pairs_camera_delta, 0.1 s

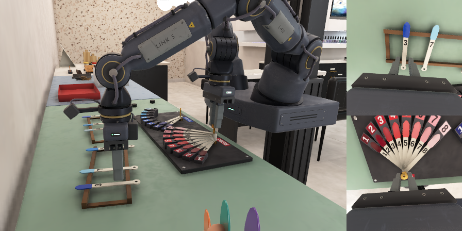R 132 23 836, -5 97 25, -37 -26 89, 18. L -122 124 595, -1 96 27, -19 -27 94, 24. Base. Camera 330, 1 -96 -27

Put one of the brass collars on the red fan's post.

R: position x=-1 y=-1 z=+2 grip=-18 | L: position x=-1 y=+0 z=+1 | base forward=+0 left=+0 turn_left=+0.0
